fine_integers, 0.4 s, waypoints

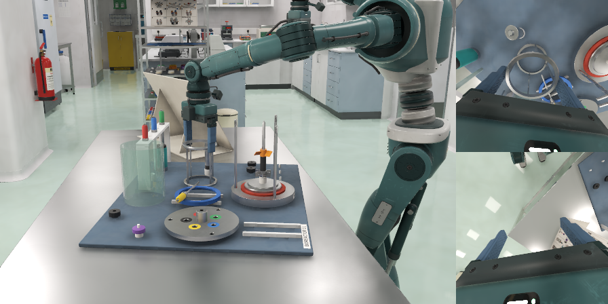R 407 -88 378, 0 0 -100, 0 100 0, 110. L 483 482 127, 0 0 -100, -93 37 0, 99. Base. Camera -219 1592 474, 46 -84 -27, -88 -48 0
40725,-8836,37798,18,31414,1,11000,48294,48224,12664,-17678,25941,33,9866,0,0,0

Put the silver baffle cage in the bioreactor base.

40715,-8833,37803,25,31414,-2,11000,48261,48241,15626,-17523,25940,-92,8881,-43,17,-4
